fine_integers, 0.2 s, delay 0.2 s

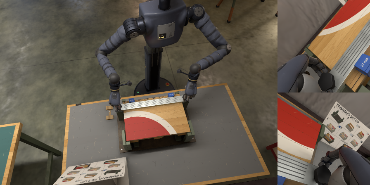R 420 -442 219, 0 1 -100, 94 -34 0, 34, tips 6 22 124, 26 69 125, 8 73 125, -9 40 60, -21 40 55. L 490 45 221, 0 -1 -100, -88 48 0, 38, tips 16 -20 124, 24 -73 125, 6 -73 125, -10 -40 66, -21 -39 59. Base. Camera 1003 -406 1339, -50 10 -86, 27 96 -5
41968,-44164,21950,-25631,-18089,-63,3354,601,2244,12356,2567,6878,12550,791,7317,12515,-945,4015,6005,-2090,3955,5464,48951,4472,22134,15972,-27030,102,3785,1555,-1985,12437,2382,-7287,12500,602,-7252,12491,-993,-4049,6570,-2145,-3898,5938,0,0,0

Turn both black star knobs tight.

41931,-44481,22036,-26617,-16608,-66,1932,2358,5681,11195,2208,5238,12061,594,5419,11815,-945,4115,5705,-2105,4081,5141,48946,4476,22096,6652,-30700,61,2107,1571,-4009,11936,2273,-6254,12304,598,-6216,12173,-992,-4052,6114,-2006,-3958,5518,0,0,0
